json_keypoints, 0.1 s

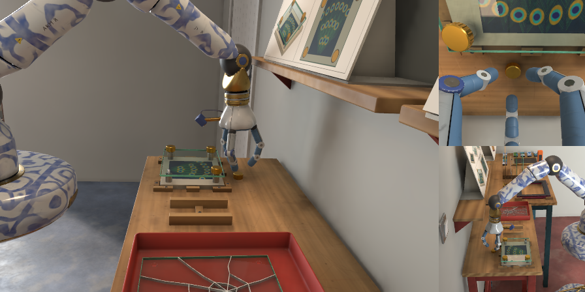R 610 127 46, 10 0 -99, 49 87 5, 43, tips 0 -29 147, 25 15 146, -26 15 147. Base. Camera 462 -717 342, 11 95 -29, 99 -10 6
{"arm": {"points": [597.5, 127.2, 165.3, 594.5, 99.8, 44.4, 625.1, 154.6, 47.5], "thumb": [0.0, -29.3, 146.5], "index": [25.4, 15.1, 146.3], "middle": [-25.5, 14.6, 146.6]}, "base": [0.0, 0.0, 0.000]}

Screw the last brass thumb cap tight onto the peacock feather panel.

{"arm": {"points": [596.8, 127.9, 152.1, 594.8, 102.6, 31.3, 623.4, 153.3, 34.2], "thumb": [0.0, -26.8, 146.0], "index": [23.4, 13.6, 145.8], "middle": [-23.0, 13.1, 146.1]}, "base": [0.0, -0.1, 0.000]}
